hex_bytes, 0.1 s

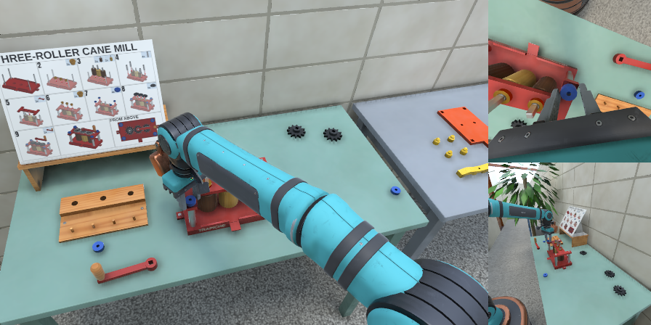R -116 733 569, 0 100 0, -68 0 -73, 37. Camera 869, 3 72 69, 100 -4 0

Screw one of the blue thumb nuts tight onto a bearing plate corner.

8008008007FB8038D5CA3
